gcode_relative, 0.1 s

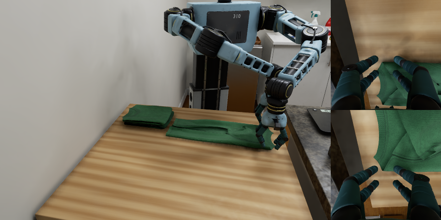R 344 135 889, 0 0 -100, -39 -92 0, 32, tips 19 -24 131, 19 24 131, -19 24 131, -19 -24 131. L 512 60 889, 0 0 -100, -39 -92 0, 32, tips 18 24 131, 19 -24 131, -19 -24 131, -19 24 131. Base. Camera 1285 -434 1425, -90 11 -43, 13 99 -2

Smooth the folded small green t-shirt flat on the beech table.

T1 G91 G1 X0.8 Y1.2 Z-3.0
T2 G91 G1 X0.0 Y0.1 Z-3.0 A0.0 B0.0 C0.0 S32.1
